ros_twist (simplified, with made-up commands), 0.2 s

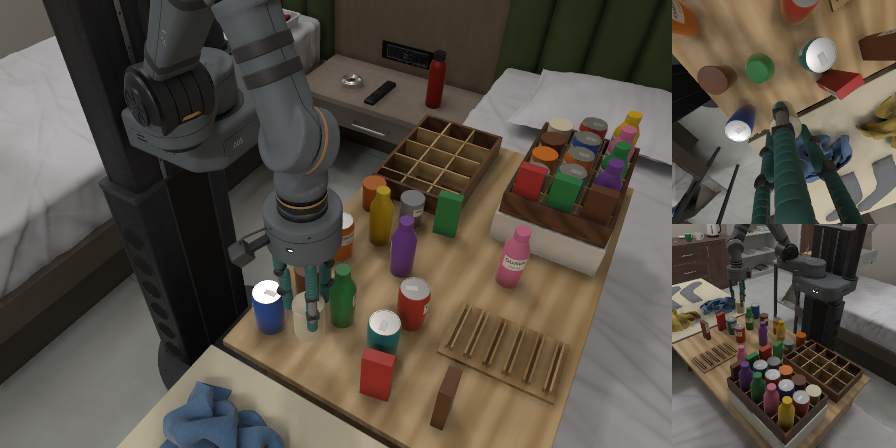R 426 -204 930, 0 0 -100, 97 25 0, 47. Base. Camera 719 -603 1562, -38 62 -69, 85 53 0

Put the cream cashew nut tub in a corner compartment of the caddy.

twist: {linear: {x: -0.005, y: 0.045, z: 0.230}, angular: {x: 0.00, y: 0.00, z: 0.00}}
gripper: {position: 0.008}
cmd_vel: {linear: {x: 0.000, y: 0.000}, angular: {z: 0.00}}
